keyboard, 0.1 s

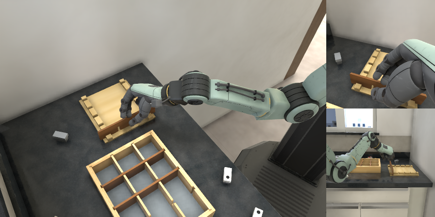R -99 724 532, -46 85 -24, -55 -6 83, 16, tips 19 39 149, 31 74 150, 8 74 149, -13 49 79. Camera 1697, 1 79 62, 100 -1 0

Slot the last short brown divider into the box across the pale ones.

> a3 f5 w11
